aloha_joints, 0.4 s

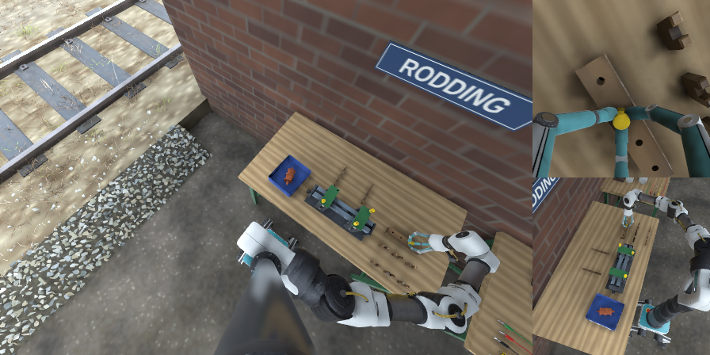R joints 62 63 -72 44 -92 79 39, 533 -613 46, -3 5 -100, -50 86 6, 9, tips 0 -12 200, 9 6 200, -9 5 200. Torso joints 470. Base. Camera 22 21 1120, 29 23 -93, 61 -79 -1
[1.088, 1.101, -1.251, 0.768, -1.603, 1.378, 0.679, 0.05, 0.000, -0.012, 0.200, 0.009, 0.006, 0.200, -0.009, 0.005, 0.200, 0.470, 0.000, 0.000, 0.000]

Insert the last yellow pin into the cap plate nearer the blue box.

[1.110, 1.117, -1.256, 0.792, -1.605, 1.399, 0.691, 0.00, 0.000, -0.006, 0.198, 0.000, 0.000, 0.196, -0.001, 0.001, 0.196, 0.470, 0.000, 0.000, 0.000]
